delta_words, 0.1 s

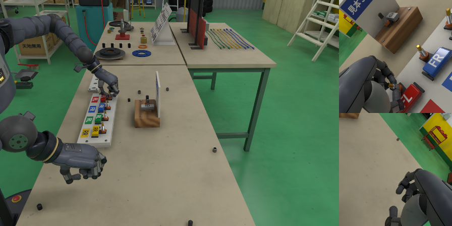R -196 497 474, 6 100 2, 87 -6 48, 15, tips 17 26 106, 17 68 108, 7 44 74, -10 40 66, -21 39 59. L -264 585 1078, 5 100 -1, -97 5 25, 3, tips 18 -33 106, 18 -59 108, 7 -43 73, -10 -40 65, -21 -39 58. Base. Camera 621, 2 52 85, 100 -3 0

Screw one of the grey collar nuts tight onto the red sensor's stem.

R down 1 close 1t500499501i500500500m500500500r500500500l500500500 L right 1 up 1 near 1 cw 16 close 3t501493497i502508496m500500497r500500497l501500498 B500500500
